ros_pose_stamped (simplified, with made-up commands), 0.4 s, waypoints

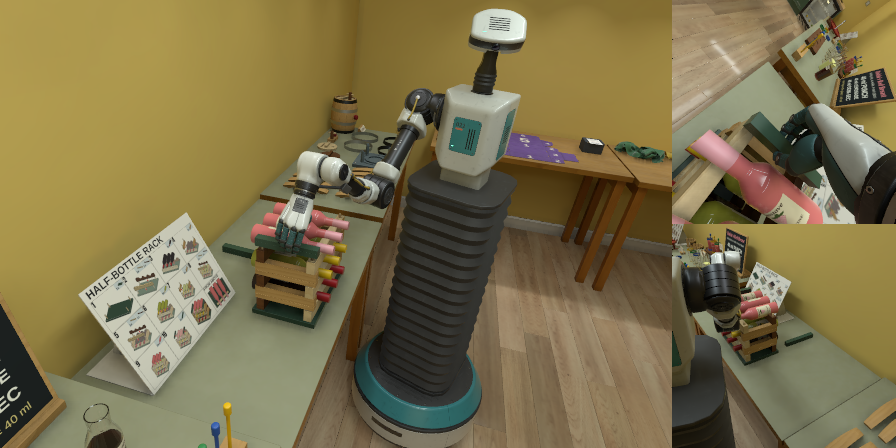R 606 -241 262, 1 -19 -98, 91 41 -7, 19, tips 15 30 124, 21 64 125, 4 63 125, -12 60 122, -28 61 109. Base. Camera 1416 382 902, -75 -46 -48, -56 83 7
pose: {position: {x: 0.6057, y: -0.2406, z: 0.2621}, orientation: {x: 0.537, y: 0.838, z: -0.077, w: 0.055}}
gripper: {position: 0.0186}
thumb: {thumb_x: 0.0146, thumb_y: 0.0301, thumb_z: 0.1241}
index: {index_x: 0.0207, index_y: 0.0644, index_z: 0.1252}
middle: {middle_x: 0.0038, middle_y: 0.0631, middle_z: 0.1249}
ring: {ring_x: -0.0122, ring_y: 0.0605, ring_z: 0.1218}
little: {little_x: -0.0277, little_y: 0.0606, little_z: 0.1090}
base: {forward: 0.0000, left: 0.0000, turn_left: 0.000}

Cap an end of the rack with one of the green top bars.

pose: {position: {x: 0.6056, y: -0.2402, z: 0.2578}, orientation: {x: 0.537, y: 0.838, z: -0.077, w: 0.055}}
gripper: {position: 0.0035}
thumb: {thumb_x: 0.0146, thumb_y: 0.0544, thumb_z: 0.1151}
index: {index_x: 0.0200, index_y: 0.0479, index_z: 0.1195}
middle: {middle_x: 0.0044, middle_y: 0.0576, middle_z: 0.1220}
ring: {ring_x: -0.0122, ring_y: 0.0555, ring_z: 0.1202}
